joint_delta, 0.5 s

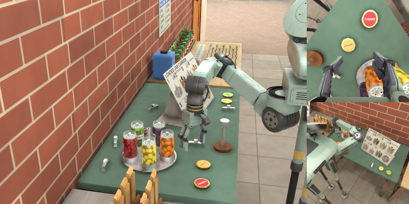R joints 45 110 -72 126 -64 93 -50, 558 138 113, 1 0 -100, 72 70 1, 80. Torso joints 617. Base. Camera 423 1407 848, 21 -89 -40, -98 -22 -1

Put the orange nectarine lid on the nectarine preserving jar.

R535473478604473458550500 B500500500
